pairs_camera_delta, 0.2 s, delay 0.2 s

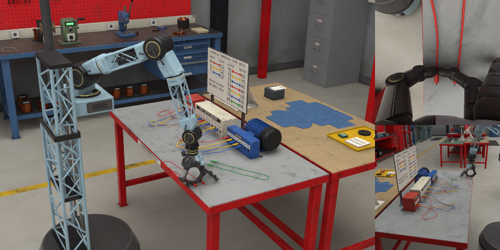R 30 305 2487, 2 92 39, 88 -21 44, 1, tips 0 -15 157, 30 124 157, 0 10 160, -30 124 158. Camera 1222, 0 -93 -38

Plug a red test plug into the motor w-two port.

position x=+0 y=-19 z=-8 grip=-1 thumb thumb_x=+0 thumb_y=+3 thumb_z=-1 index index_x=+0 index_y=-5 index_z=+4 middle middle_x=+0 middle_y=-5 middle_z=-2 ring ring_x=+0 ring_y=-9 ring_z=+7
